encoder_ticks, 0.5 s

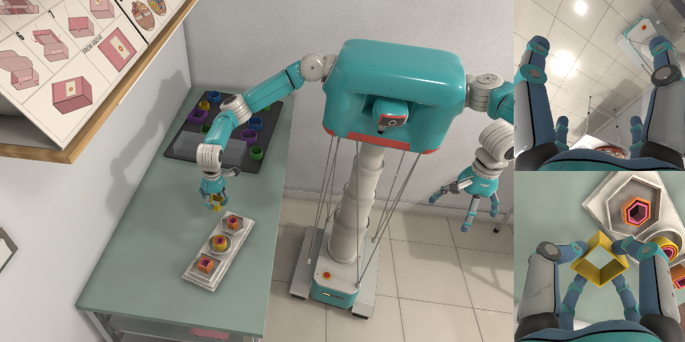R joints 29 56 -16 80 60 -98 13, 461 -498 973, 0 1 -100, 100 -7 0, 41, tips 0 -27 123, 27 0 123, 0 28 123, -28 0 123. L joints 87 54 -60 94 -81 104 -31, 474 213 1224, 0 0 -100, 0 -100 0, 126, tips 0 73 123, 73 0 123, 0 -73 123, -73 0 123. Torso joints 581. Base. Camera 1215 -106 1929, -69 -22 -69, -31 95 1
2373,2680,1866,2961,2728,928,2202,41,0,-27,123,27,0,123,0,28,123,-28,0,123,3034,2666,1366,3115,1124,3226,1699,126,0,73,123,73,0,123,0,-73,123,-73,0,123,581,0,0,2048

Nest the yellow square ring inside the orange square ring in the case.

2504,2565,1791,2779,2655,972,2212,27,0,-15,119,11,0,117,0,11,117,-12,0,117,3035,2665,1366,3115,1124,3227,1700,126,0,73,123,73,0,123,0,-73,123,-73,0,123,581,0,0,2048
